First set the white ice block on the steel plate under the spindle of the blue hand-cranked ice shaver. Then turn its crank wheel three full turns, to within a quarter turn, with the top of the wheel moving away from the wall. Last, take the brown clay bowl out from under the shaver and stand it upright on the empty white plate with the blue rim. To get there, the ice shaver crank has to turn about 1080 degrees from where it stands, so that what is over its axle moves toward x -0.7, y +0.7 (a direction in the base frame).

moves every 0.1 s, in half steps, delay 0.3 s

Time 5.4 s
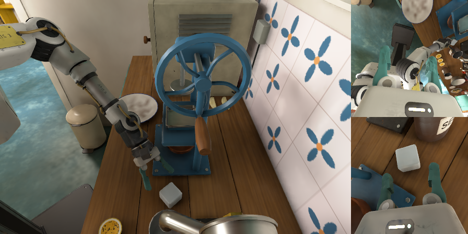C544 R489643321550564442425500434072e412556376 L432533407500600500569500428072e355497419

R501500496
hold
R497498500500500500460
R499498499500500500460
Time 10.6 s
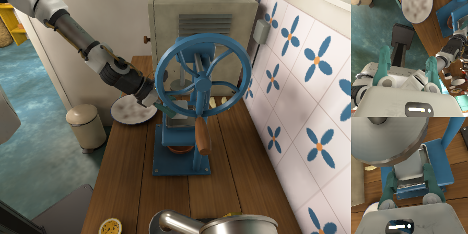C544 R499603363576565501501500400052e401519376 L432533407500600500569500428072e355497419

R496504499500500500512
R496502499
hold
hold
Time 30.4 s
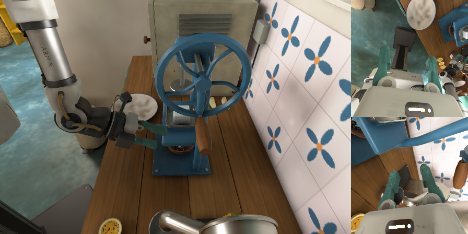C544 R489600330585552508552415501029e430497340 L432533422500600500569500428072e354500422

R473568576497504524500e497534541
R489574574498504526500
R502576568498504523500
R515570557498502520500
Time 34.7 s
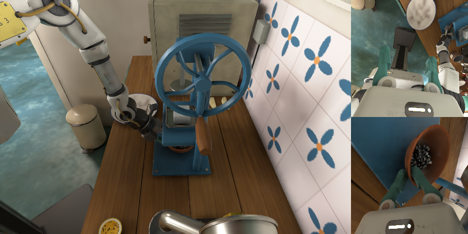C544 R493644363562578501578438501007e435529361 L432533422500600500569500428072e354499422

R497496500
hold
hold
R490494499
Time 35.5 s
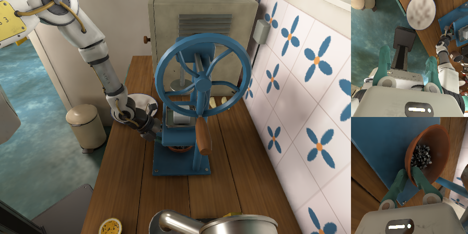C544 R492644363562578501578438501007e434529361 L432533422500600500569500428072e354499422

R413478514500500503500
R406478522500496503500
R403480530501492501500
R410484547500484500500
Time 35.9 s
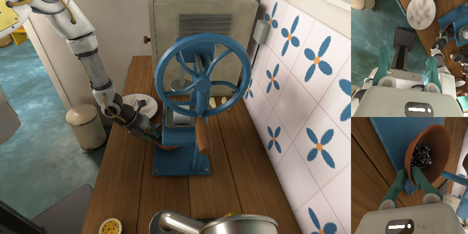C544 R480640365562579501579438500007e431523363 L432533422500600500569500428072e354499422

R420490565500476500500
R433494577500470500500
R445498583500466500500e467500518
R452498587500464500500
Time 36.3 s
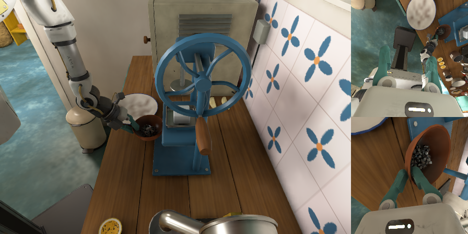C544 R461636372560580507579440507007e421518367 L431533422500600500569500428072e354499422

R456498585500464500500
R459502582501464499500
R465506576501466499500
R475510565501472499500
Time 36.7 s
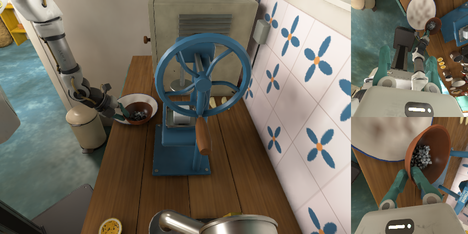C544 R450636390556580520576440526007e413517371 L431533422500600500569500428072e354499422

R485512551501478499500
R493512534501484501500
R498508520501490501500
R500502506501496499500
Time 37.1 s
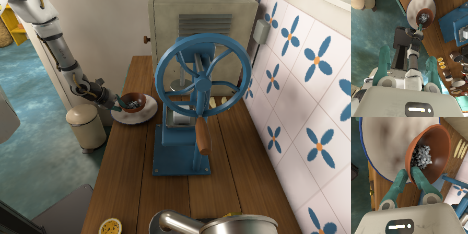C544 R444639405551580532568440542007e408520374 L431533422500600500569500428072e354499422

hold
hold
hold
hold
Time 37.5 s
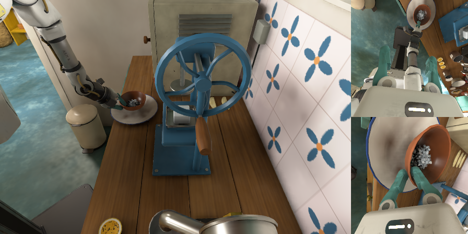C544 R443641409548580536565440546007e408523375 L431533422500600500569500428072e354499422

hold
R500498497
R501500499
hold
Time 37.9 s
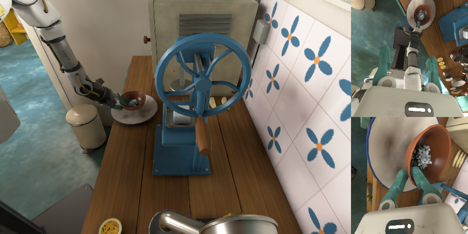C544 R443640409548580536565440546007e408522375 L431533422500600500569500428072e354499422

hold
hold
R498504496
R498512496
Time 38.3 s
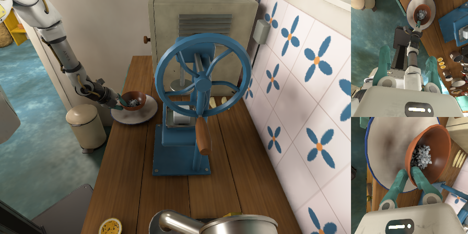C544 R443641409548580536565440546007e408523375 L431533422500600500569500428072e354499422

R499518499
R500520500
R499520499
R499516499
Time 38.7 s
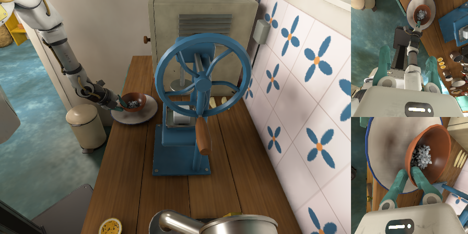C544 R443643409548580536565440546007e409524376 L431533422500600500569500428072e354499422

R497508497
hold
hold
hold
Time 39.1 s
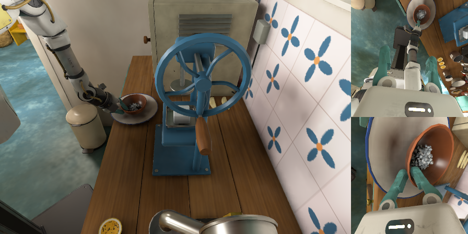C544 R444647409549580536565440546007e409529377 L431533422500600500569500428072e354499422

hold
hold
R500500497499500501510
R500500497499500501508
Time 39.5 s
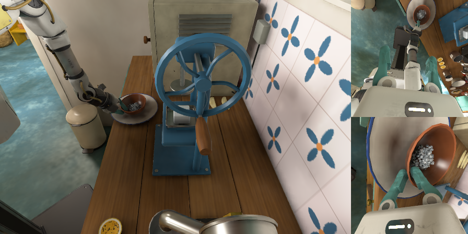C544 R443647409549580536565440546006e409529377 L431533422500600500569500428072e354499422

hold
hold
R499496499
R496490496
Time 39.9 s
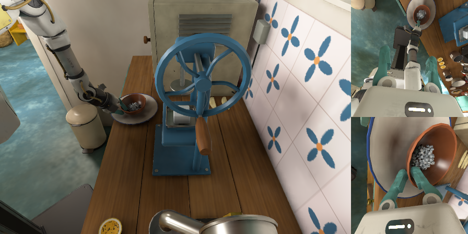C544 R443647409548580535565440547014e409529377 L431533422500600500569500428072e354499422

R491482492e503482494
R484466488e500468492
R477450481
R469436477
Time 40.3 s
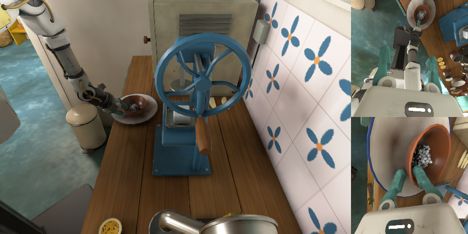C544 R443646409548580535565440547015e409528377 L431533422500600500569500428072e354499422

R465430473
R468434476
R474446478500500500540
R481462485500500500540
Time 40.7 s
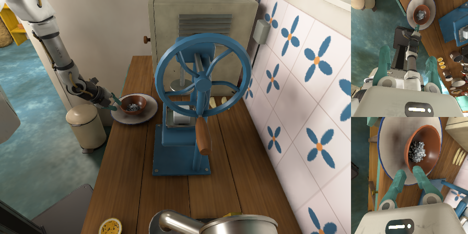C544 R438635405548580536565440547014e407518374 L431533422500600500569500428072e354499422

R490478490500500500540
R496490496500500500540
R499496499500500500540
R500498497500500500537
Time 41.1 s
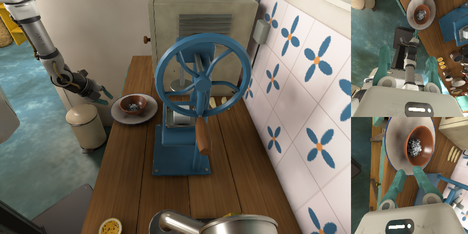C544 R433626401548580536565440547014e403507370 L431533422500600500569500428072e354499422

hold
hold
hold
hold
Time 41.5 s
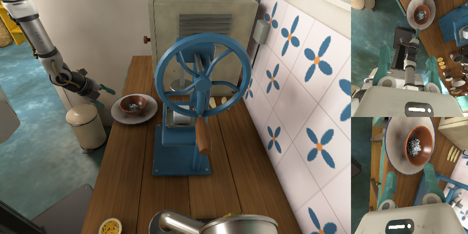C544 R433625401548580536565440547061e402506369 L431533422500600500569500428072e354499422

R499498499
hold
hold
hold
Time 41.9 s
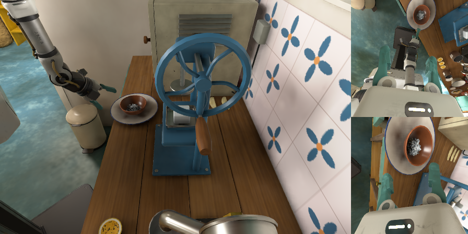C544 R433625401548580536565440547072e402506369 L431533422500600500569500428072e354499422

hold
hold
hold
hold
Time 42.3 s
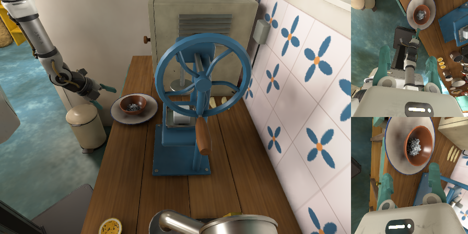C544 R433625401548580536565440547072e402506369 L431533422500600500569500428072e354499422

done
